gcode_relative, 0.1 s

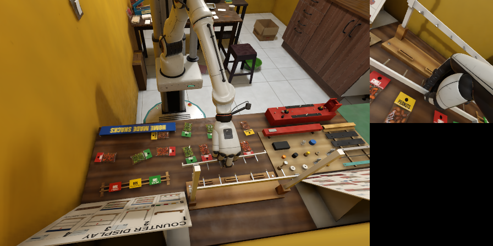R 711 181 49, 8 -1 -100, 100 -2 8, 0, tips 21 56 177, 35 76 179, 8 78 178, -14 59 80, -31 59 73. Base. Camera 1013 -53 743, -60 9 -79, 14 99 1

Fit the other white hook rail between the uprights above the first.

M100 (ring) 0.2 1.4 -0.9
